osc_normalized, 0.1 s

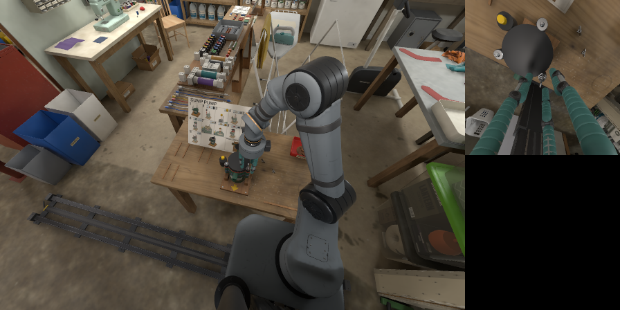R 400 210 220, 0 -1 -100, 95 -30 0, 44. Base. Head 15 57. Camera 8 187 915, 52 14 -84, 25 -97 0

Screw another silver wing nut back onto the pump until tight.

[0.017, -0.004, 0.048, -0.002, 0.006, 0.069, 0.31, 0.000, 0.000, 0.000, 0.000, 0.000]
